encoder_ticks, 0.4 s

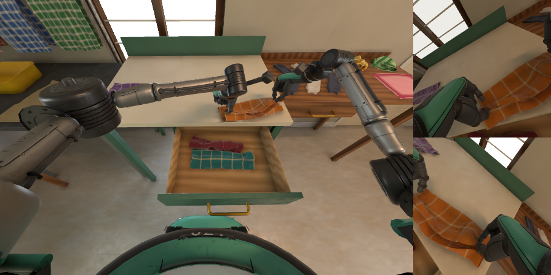R joints 50 42 -26 78 62 -74 -7, 610 -301 904, -10 9 -99, 93 35 -6, 0, tips 16 39 123, 17 53 123, 6 45 63, -10 43 56, -22 42 51. L joints 84 8 -88 83 41 -80 92, 557 -90 899, 3 -12 -99, -98 -21 0, 8, tips 15 -31 124, 16 -64 125, 6 -43 74, -10 -40 66, -21 -39 59. Torso joints 252. Base. Head 0 48. Camera 127 0 1294, 58 0 -82, 0 -100 0
2617,2526,1756,2937,2751,1203,1963,0,16,39,123,17,53,123,6,45,63,-10,43,56,-22,42,51,3005,2144,1042,2989,2509,1133,3100,8,15,-31,124,16,-64,125,6,-43,74,-10,-40,66,-21,-39,59,252,0,0,2048,2049,2595

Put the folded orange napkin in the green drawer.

2617,2526,1756,2937,2751,1203,1963,0,16,48,120,18,46,121,6,44,64,-11,42,56,-21,41,52,3001,2142,1041,2980,2506,1139,3097,2,15,-36,123,16,-58,124,6,-43,74,-10,-40,66,-21,-39,59,252,0,0,2048,2048,2595
